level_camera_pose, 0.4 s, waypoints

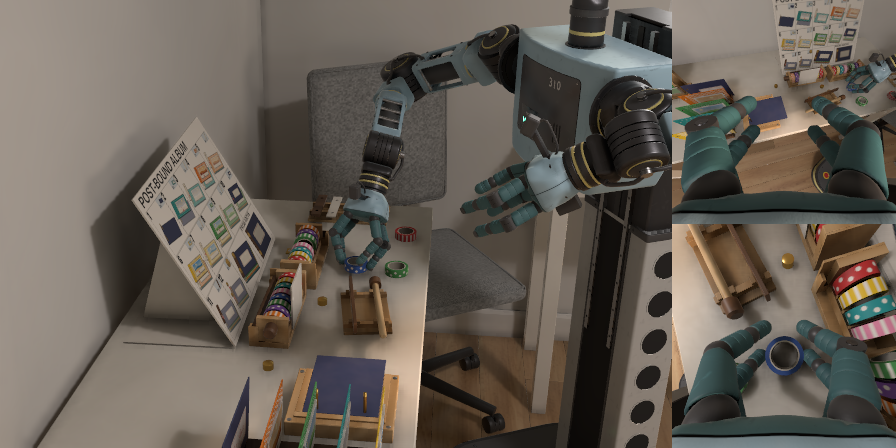R 33 779 1542, -25 80 -54, -90 0 43, 25, tips 19 -20 131, 19 21 131, -19 29 131, -19 -28 131. L 202 497 1137, -79 53 32, 37 0 93, 56, tips 19 36 131, 19 -36 131, -19 -36 131, -19 36 131. Base. Camera 814, 0 42 91, 100 0 0
R508695635475580446410500543025t500500500i500500500m500500500r500500500 L551624534421553532537500593056t500500500i500500500m500500500r500500500 B500500500

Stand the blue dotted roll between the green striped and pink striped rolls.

R503678647482584448405500532000t500521490i500469485m500462484r500538483 L551624534421553532537500593057i500500499
